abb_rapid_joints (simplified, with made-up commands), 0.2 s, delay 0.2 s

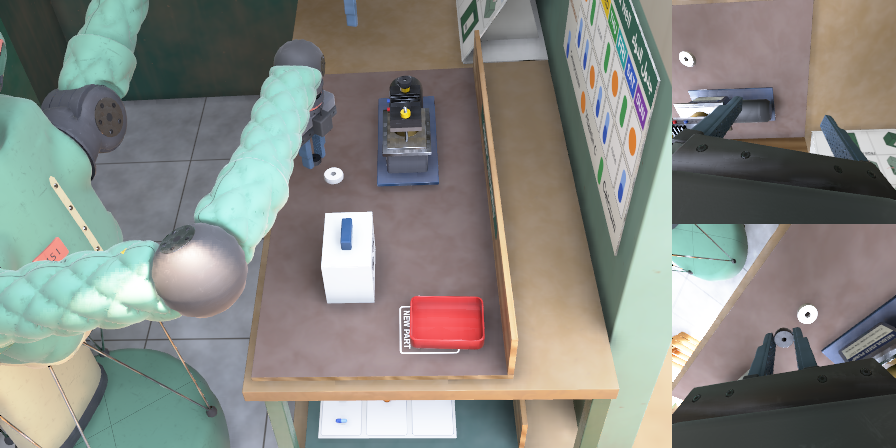R joints 113 -1 -93 101 -69 82 -61, 525 305 104, 0 0 -100, 31 95 0, 26. L joints 16 113 -1 111 117 -96 19, 533 619 237, 0 0 -100, 0 100 0, 110. Torso joints 474. Camera 1005 -724 1125, -27 62 -73, 95 31 -9
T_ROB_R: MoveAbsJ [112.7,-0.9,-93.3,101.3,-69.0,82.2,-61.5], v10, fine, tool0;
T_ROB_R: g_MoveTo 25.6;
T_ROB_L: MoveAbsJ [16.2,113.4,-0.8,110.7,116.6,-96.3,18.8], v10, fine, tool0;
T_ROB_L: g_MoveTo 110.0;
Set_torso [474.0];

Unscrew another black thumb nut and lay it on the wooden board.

T_ROB_R: MoveAbsJ [112.5,-0.8,-97.4,105.9,-70.6,76.9,-44.4], v150, fine, tool0;
T_ROB_R: g_MoveTo 0.2;
T_ROB_L: MoveAbsJ [16.1,113.4,-0.7,110.6,116.7,-96.4,18.7], v10, fine, tool0;
Set_torso [472.7];
